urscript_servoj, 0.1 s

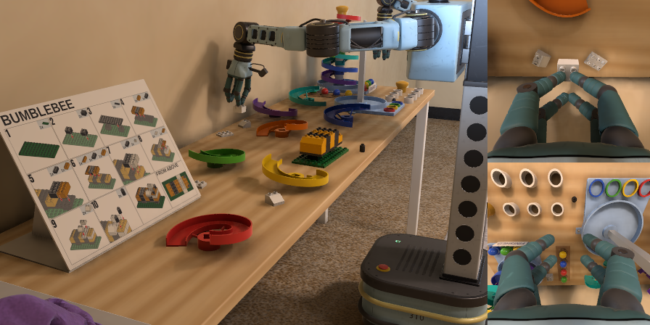R joints 129 105 -109 132 -85 109 119, 308 -394 189, 2 1 -100, 0 100 1, 40, tips 18 -28 131, 19 28 131, -19 27 131, -19 -27 131. L joints 86 41 -85 68 -99 80 117, 623 283 105, 19 0 -98, 1 100 0, 5, tips 18 9 131, 19 -12 131, -19 -6 130, -19 6 130. Torso joints 570. Base. Camera -230 2006 492, 41 -86 -30, -90 -43 0
servoj([2.2524, 1.8406, -1.9035, 2.2965, -1.4792, 1.9087, 2.0742]) # right
rq_move(165) # right
set_thumb([0.018, -0.028, 0.131]) # right
set_index([0.019, 0.028, 0.131]) # right
set_middle([-0.019, 0.027, 0.131]) # right
set_ring([-0.019, -0.027, 0.131]) # right
servoj([1.4929, 0.7191, -1.4899, 1.1891, -1.7263, 1.4007, 2.0386]) # left
rq_move(244) # left
set_thumb([0.018, 0.009, 0.131]) # left
set_index([0.019, -0.012, 0.131]) # left
set_middle([-0.019, -0.006, 0.130]) # left
set_ring([-0.019, 0.006, 0.130]) # left
set_torso([0.570])
set_base([0.000, 0.000, 0.0000])

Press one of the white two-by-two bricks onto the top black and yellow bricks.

servoj([1.5110, 0.9639, -1.4530, 1.5159, -1.6475, 1.4654, 1.7951]) # left
rq_move(255) # left
set_thumb([0.018, -0.002, 0.126]) # left
set_index([0.019, 0.005, 0.123]) # left
set_middle([-0.019, 0.007, 0.124]) # left
set_ring([-0.019, -0.007, 0.123]) # left
